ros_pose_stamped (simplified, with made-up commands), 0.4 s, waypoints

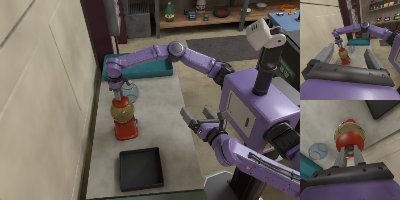R 624 -399 304, 0 0 -100, 63 77 0, 25. L 413 79 558, 7 -99 -7, -92 -4 -38, 94. Base. Camera 735 632 1222, -19 -70 -69, -95 32 -6
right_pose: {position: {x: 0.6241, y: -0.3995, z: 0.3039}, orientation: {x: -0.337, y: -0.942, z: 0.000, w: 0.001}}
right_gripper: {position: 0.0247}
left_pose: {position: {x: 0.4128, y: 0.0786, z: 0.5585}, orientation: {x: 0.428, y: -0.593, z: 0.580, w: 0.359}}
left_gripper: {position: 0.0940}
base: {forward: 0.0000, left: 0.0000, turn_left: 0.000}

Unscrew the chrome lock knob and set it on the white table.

right_pose: {position: {x: 0.6242, y: -0.4005, z: 0.3036}, orientation: {x: -0.340, y: -0.941, z: 0.000, w: 0.001}}
right_gripper: {position: 0.0357}
left_pose: {position: {x: 0.4126, y: 0.0777, z: 0.5585}, orientation: {x: 0.428, y: -0.593, z: 0.580, w: 0.358}}
base: {forward: -0.0003, left: 0.0000, turn_left: 0.000}
